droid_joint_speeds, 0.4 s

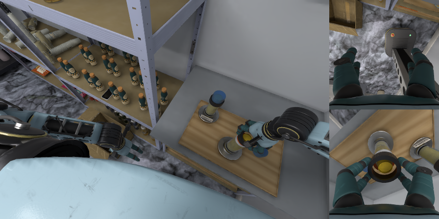R joints 74 72 -97 129 -117 72 -164, 386 -252 199, 17 -1 -99, 68 72 11, 53, tips 19 -34 130, 19 35 131, -19 36 131, -19 -34 131. L joints 21 76 -82 138 32 -67 164, 199 238 82, 0 0 -100, 0 -100 0, 112, tips 19 66 131, 19 -66 131, -19 -66 131, -19 66 131. Torso joints 894. Base. Camera 116 21 727, 48 16 -86, 31 -95 0

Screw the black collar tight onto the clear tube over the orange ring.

[-0.02, 0.00, -0.01, -0.01, -0.03, -0.03, 0.01, 0.66, 0.000, 0.000, 0.000, 0.000, 0.000, 0.000, 0.000, 0.000, 0.000, 0.000, 0.000, 0.000, 0.00, 0.00, 0.00, 0.00, 0.00, 0.00, 0.00, 0.00, 0.000, 0.000, 0.000, 0.000, 0.000, 0.000, 0.000, 0.000, 0.000, 0.000, 0.000, 0.000, 0.000, 0.000, 0.000, 0.000]
